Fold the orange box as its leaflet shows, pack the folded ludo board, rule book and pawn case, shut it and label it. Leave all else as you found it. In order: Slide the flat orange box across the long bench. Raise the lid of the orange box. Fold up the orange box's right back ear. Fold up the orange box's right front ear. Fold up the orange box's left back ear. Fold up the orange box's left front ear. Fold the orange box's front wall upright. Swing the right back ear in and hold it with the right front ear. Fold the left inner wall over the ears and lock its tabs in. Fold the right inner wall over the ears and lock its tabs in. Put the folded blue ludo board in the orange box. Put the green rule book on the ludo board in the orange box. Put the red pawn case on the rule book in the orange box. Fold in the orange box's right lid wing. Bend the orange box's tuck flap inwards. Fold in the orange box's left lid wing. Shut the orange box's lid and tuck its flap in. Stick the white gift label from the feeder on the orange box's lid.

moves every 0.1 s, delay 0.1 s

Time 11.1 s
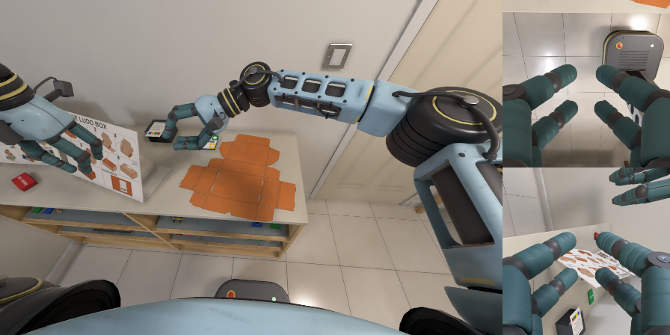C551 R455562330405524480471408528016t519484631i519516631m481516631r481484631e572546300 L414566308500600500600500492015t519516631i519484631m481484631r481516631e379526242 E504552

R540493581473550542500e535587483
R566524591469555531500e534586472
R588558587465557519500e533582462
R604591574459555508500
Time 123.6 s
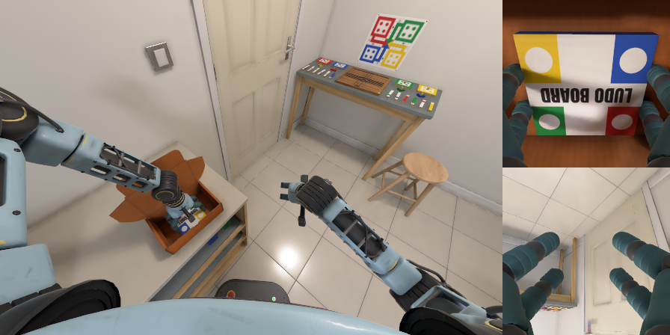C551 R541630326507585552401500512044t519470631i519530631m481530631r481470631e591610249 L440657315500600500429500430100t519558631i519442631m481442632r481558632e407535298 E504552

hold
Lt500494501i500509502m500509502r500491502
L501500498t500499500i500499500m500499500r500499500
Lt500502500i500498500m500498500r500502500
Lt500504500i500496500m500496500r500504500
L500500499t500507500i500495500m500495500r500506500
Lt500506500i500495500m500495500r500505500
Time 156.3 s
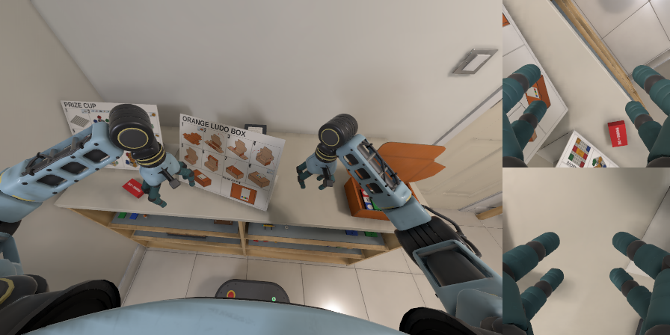C551 R553621331500600500400500508044t519470631i519530631m481530631r481470631e595594273 L445605315500600500429500429076t519546631i519454631m481454631r481546631e383568273 E504552

hold
hold
hold
hold
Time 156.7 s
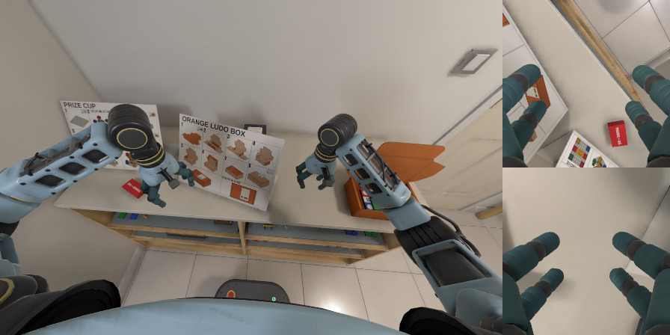C551 R553621331500600500400500508044t519470631i519530631m481530631r481470631e595594273 L445605315500600500429500429076t519546631i519454631m481454631r481546631e384568273 E504552

L483510506500498500500
L464520513500496500500
L449528518500495500500
L445529520501495500500
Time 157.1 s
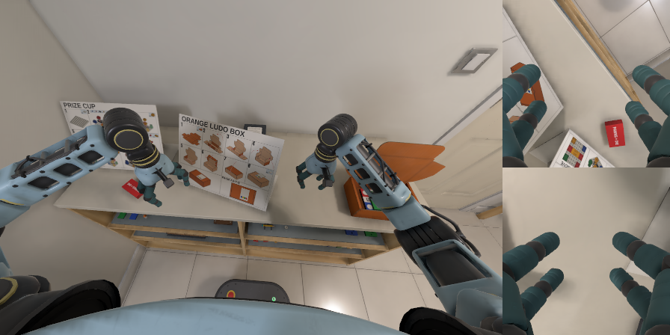C551 R553621331500600500400500508044t519470631i519530631m481530631r481470631e595594273 L436611318501600500432500427076t519546631i519454631m481454631r481546631e380565267 E504552

L445529520501495501500
L445529521501494501500
L446530521500494501500
L445530520500494501500
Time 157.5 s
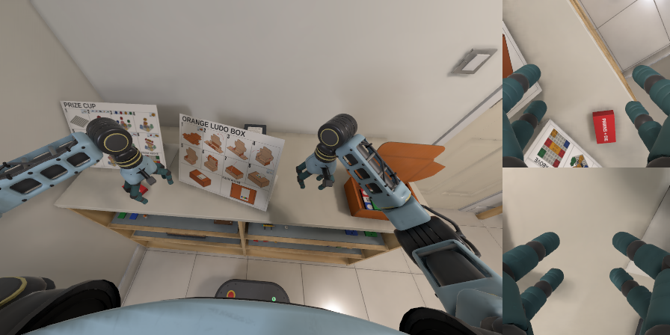C551 R553621331500600500400500508044t519470631i519530631m481530631r481470631e595594273 L417621326501600500437500422076t519546631i519454631m481454631r481546631e377562261 E504552

L445530520501495501500
L445530520501495501500
L446530520501495501500
L447530520501494501500
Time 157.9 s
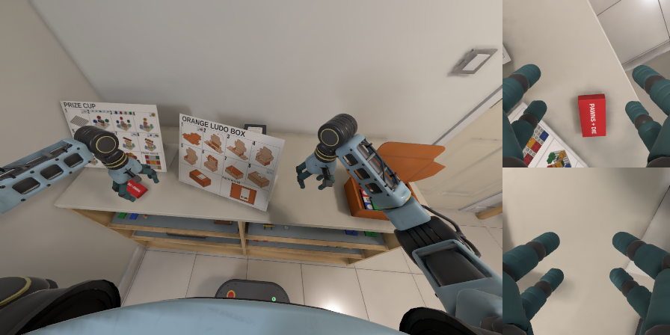C551 R553621331500600500400500508044t519470631i519530631m481530631r481470631e595594273 L398632334501600499442500419076t519546631i519454631m481454631r481546631e378564261 E504552

L447530520501494501500
L447530521501494501500
L447530521501494501500
L450528520501495501500
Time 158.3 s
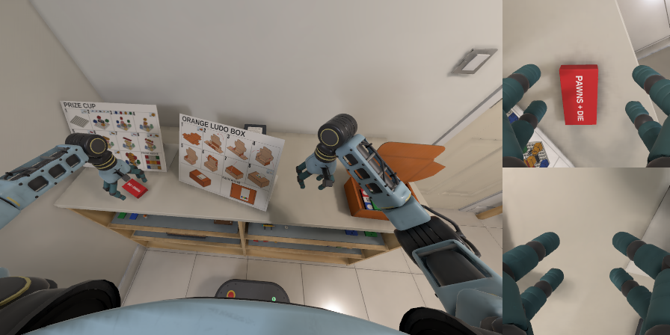C551 R553621331500600500400500508044t519470631i519530631m481530631r481470631e595594273 L379643341501600500448500415076t519546631i519454631m481454631r481546631e382571267 E504552

L466519513
L484509506
L496502501
hold
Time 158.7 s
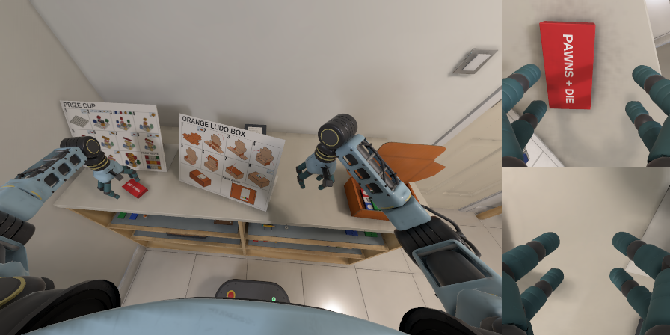C552 R553621330500600500400500508044t519470631i519530631m481530631r481470631e595594273 L370648345500600500450500413076t519546631i519454631m481454631r481546631e385574271 E504552

hold
hold
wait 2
L503499500
hold
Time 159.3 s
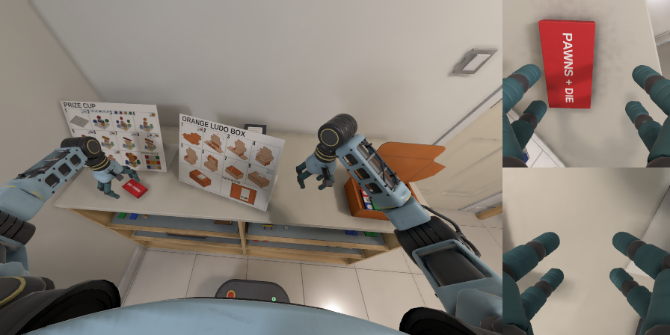C551 R553621331500600500400500508044t519470631i519530631m481530631r481470631e595594273 L370648345500600500450500413076t519546631i519454631m481454631r481546631e385575272 E504552

hold
hold
hold
L506506505500501500500t500494500i500505500m500505500r500495500
L511514510500502500500
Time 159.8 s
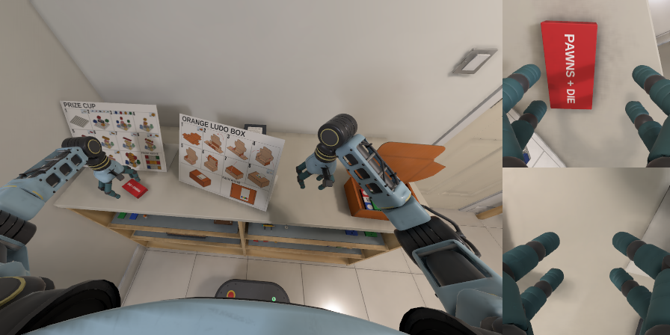C551 R553621331500600500400500508044t519470631i519530631m481530631r481470631e595594273 L370648345500600500450500413076t519546631i519454631m481454631r481546631e386575272 E504552

L512518510i500505500m500505500r500495500
L508518506t500496500i500506500m500506500r500494500
L504517502t500499500i500501500m500501500r500499500
L501515500i500501500
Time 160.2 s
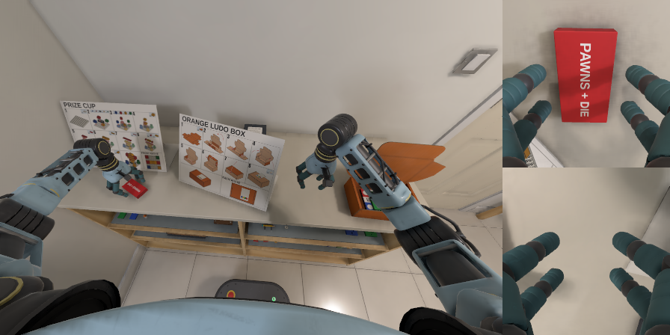C552 R553621330500600500400500508044t519470631i519530631m481530631r481470631e595594273 L373654348500600500449500414063t519539631i519460631m481461631r481540631e390579276 E504552

L501510499m500499500r500501500
hold
hold
hold
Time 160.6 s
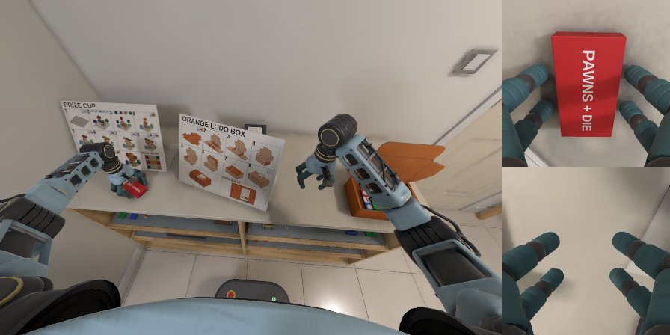C551 R553621330500600500400500508044t519470631i519530631m481530631r481470631e595594273 L374658349500600500448500414063t519540631i519460631m481460631r481540631e391580277 E504552

hold
Lt500495500i500505500m500505500r500495500
hold
Lt500495500i500505500m500505500r500495500
Lt500495500i500505500m500505500r500495500
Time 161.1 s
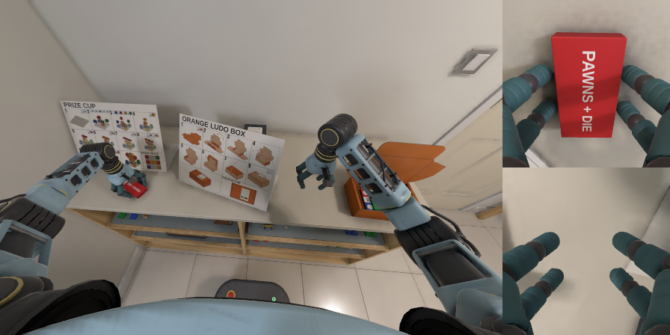C551 R553621331500600500400500508044t519470631i519530631m481530631r481470631e595594273 L374658349500600500449500414054t519535631i519464631m481464631r481536631e391580277 E504552

Lt500495500i500505500m500505500r500495500
Lt500495500i500505500m500505500r500495500
Lt500501500i500500501m500501500r500495500
Lt500497499i500506499m500506499r500494499
Lt500492499i500513498m500513498r500489498
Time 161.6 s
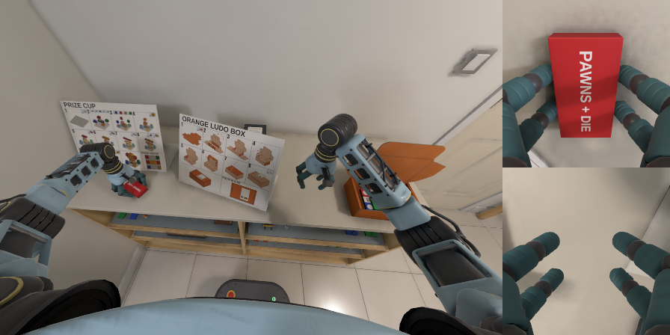C551 R553621331500600500400500508044t519470631i519530631m481530631r481470631e595594273 L374658349500600500449500414050t519533631i519466631m481467631r481532631e391580277 E504552

Lt500488498i500519496m500519496r500483496
L502496499
L505485498500501500500m500517496
L512473496500503500500
L527470492500508500500e483485485
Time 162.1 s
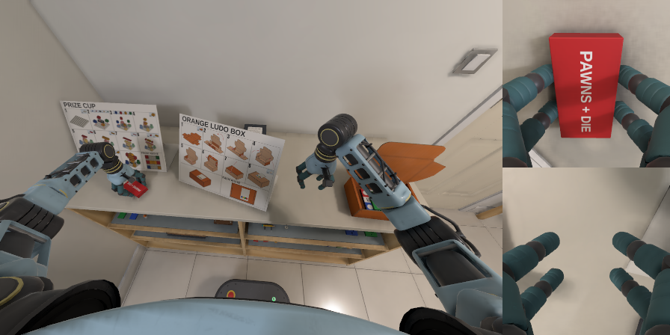C552 R553621330500600500400500508044t519470631i519530631m481530631r481470631e595594273 L375656349500600500448500415046t519531631i519469631m481469631r481531631e389578275 E504552

L544473488500512500500
L555477485499515500500
L560479484499516500500
L560480484499517499500
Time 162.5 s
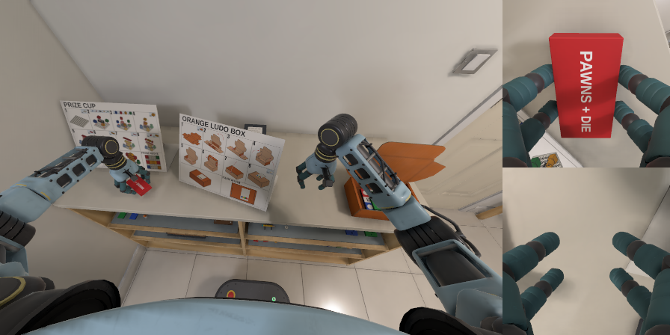C551 R553621331500600500400500508044t519470631i519530631m481530631r481470631e595594273 L389646345499600500437500423046t519531631i519469631m481469631r481531631e384574270 E504552

L560480484500517499500
L561480484500517499500
L561480484500516499500
L561480484499516499500
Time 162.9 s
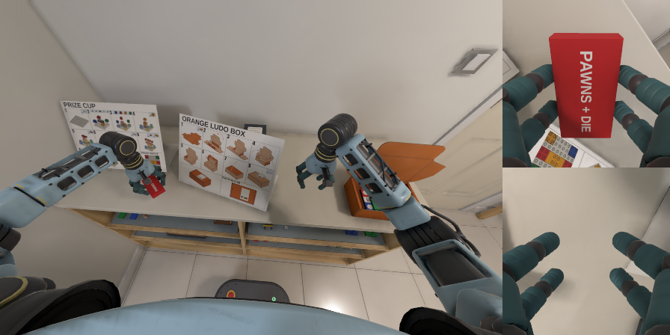C551 R553621331500600500400500508044t519470631i519530631m481530631r481470631e595594273 L409640340499600501423500437046t519531631i519469631m481469631r481531631e383573269 E504552

L561480484499516499500
L561480484499517499500
L561480484500517500500
L561479485500517500500
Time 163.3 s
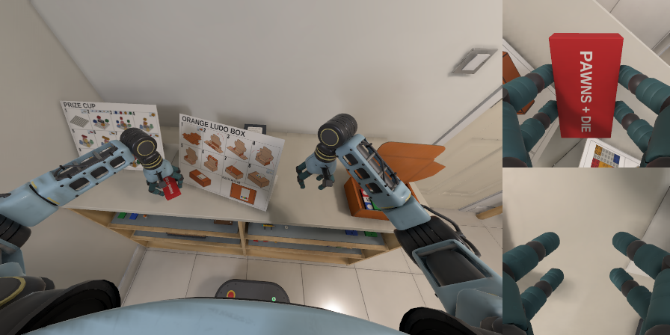C551 R553621331500600500400500508044t519470631i519530631m481530631r481470631e595594273 L430633335500600500412500453046t519531631i519469631m481469631r481531631e386575273 E504552

L560480485500517500500e520509524
L560480485499516499500
L560480484499516499500
L559480484499516499500
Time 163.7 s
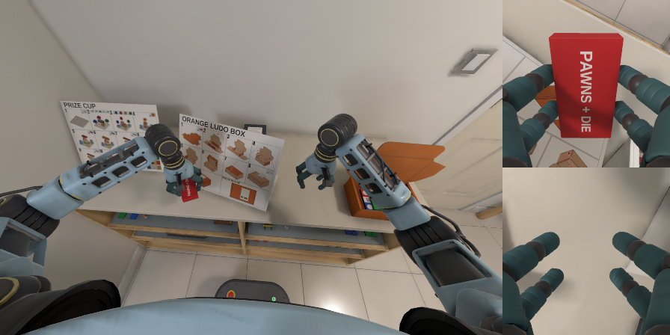C551 R553621331500600500400500508044t519470631i519530631m481530631r481470631e595594273 L450627329499600500404499471046t519531631i519469631m481469631r481531631e394579281 E504552

L559480484500517500500
L559480485500517500500e535497534
L560479485500516500500e535486536
L559479485500516499500e537478536
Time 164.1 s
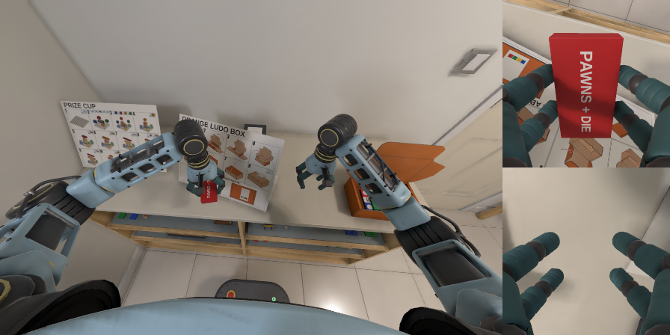C551 R553621331500600500400500508044t519470631i519530631m481530631r481470631e595594273 L471620324499600500400499491046t519531631i519469631m481469631r481531631e405579292 E504552

L556481485500515499500e537480531
L539487489500511499500e528486521
hold
hold
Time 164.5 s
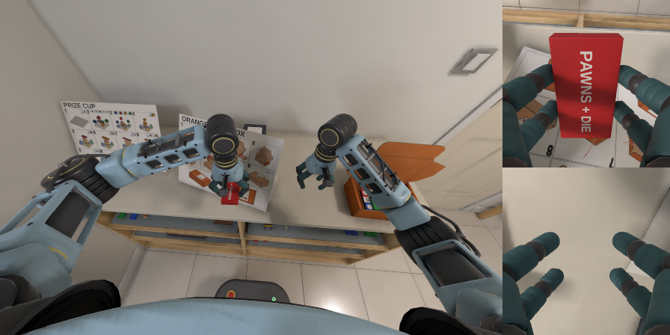C551 R553621330500600500400500508044t519470631i519530631m481530631r481470631e594594273 L487614320499600500400499507046t519531631i519469631m481469631r481531631e415573300 E504552

hold
hold
hold
hold
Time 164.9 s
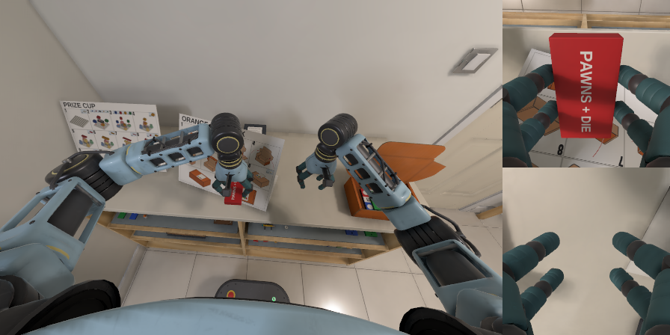C551 R553621330500600500400500508044t519470631i519530631m481530631r481470631e595594273 L488614320500600500400500507046t519531631i519469631m481469631r481531631e416573301 E504552

hold
hold
L498500498
hold
hold
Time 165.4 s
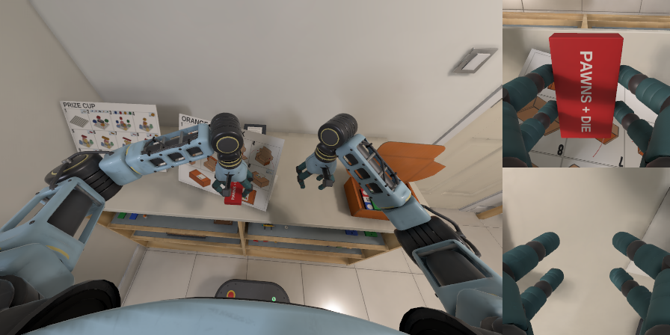C551 R553621330500600500400500508044t519470631i519530631m481530631r481470631e595594273 L488614320500600500400500507046t519531631i519469631m481469631r481531631e415573300 E504552

L500499499
hold
hold
B500498500
B500493500
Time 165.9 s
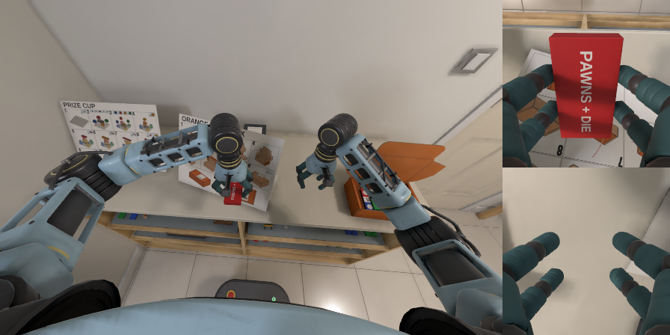C551 R553621330500600500400500508044t519470631i519530631m481530631r481470631e595594273 L488614320500600500400500507046t519531631i519469631m481469631r481531631e415573300 E504552

B500485499
B500476499
B501468498
B501461498
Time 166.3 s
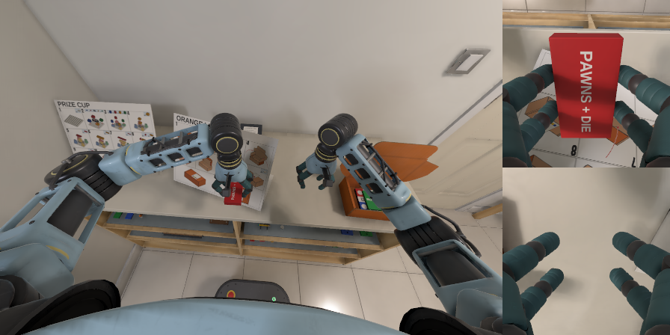C551 R554621330500600500400500508044t519470631i519530631m481530631r481470631e596594273 L488614320500600500400500507046t519531631i519469631m481469631r481531631e417573301 E504552

B501455498
B501450498
B501445497
B501441497
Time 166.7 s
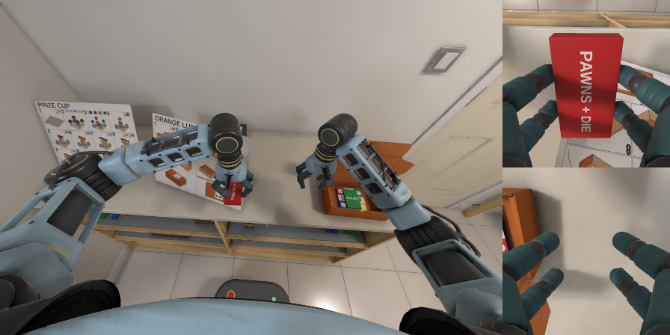C551 R553621330500600500400500508044t519470631i519530631m481530631r481470631e595594273 L488614320500600500400500507046t519531631i519469631m481469631r481531631e416573300 E504552

B501437497
B501435497
B501434496
B501434496
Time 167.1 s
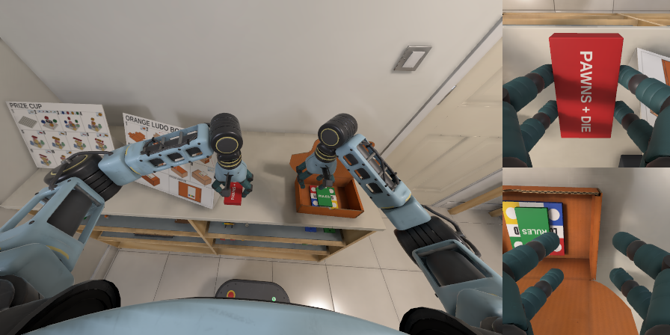C551 R553621330500600500400500508044t519470631i519530631m481530631r481470631e595594273 L488614320500600500400500507046t519531631i519469631m481469631r481531631e415573300 E504552

B500435497
B500437497
B501440497
B501443497
